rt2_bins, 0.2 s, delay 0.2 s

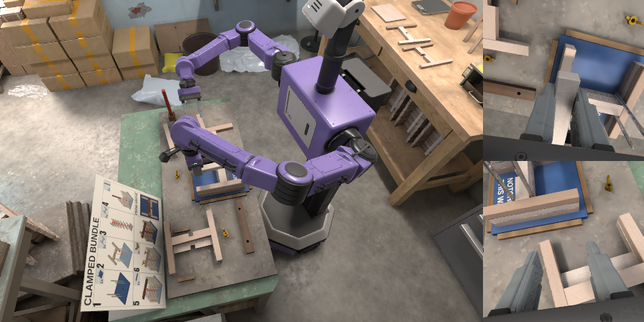R 466 -300 166, 13 69 -71, 98 -18 0, 50. L 537 23 237, 0 0 -100, -12 -99 0, 21. Base. Camera 567 557 1042, -19 -52 -83, -93 38 -2

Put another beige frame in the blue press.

0 120 111 112 128 128 135 118 128 128 127 129 127 127 254 128 128 128
